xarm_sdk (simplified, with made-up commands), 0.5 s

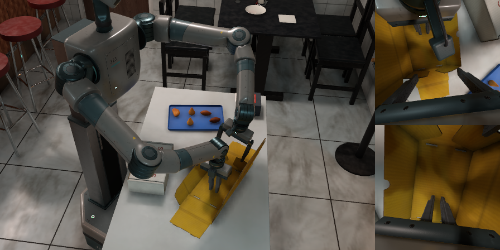R 608 -39 15, 0 0 -100, 100 0 0, 19. L 597 123 106, -18 0 -98, -98 3 18, 127. Base. Camera 1053 -1014 1371, -38 63 -67, 85 52 0
right.set_servo_cartesian([607.8, -38.8, 14.7, -179.9, 0.0, 89.9])
right.set_gripper_position(125)
left.set_servo_cartesian([596.7, 122.6, 105.9, 169.5, -0.1, -91.6])
left.set_gripper_position(845)
base.move(0.0, 0.0, 0.0)

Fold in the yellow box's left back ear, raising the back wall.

right.set_servo_cartesian([605.5, -39.3, -2.1, -179.9, -0.1, 90.5])
right.set_gripper_position(132)
left.set_servo_cartesian([585.8, 124.0, 85.1, 176.0, 0.1, -91.7])
left.set_gripper_position(807)
base.move(0.1, -0.2, 0.0)
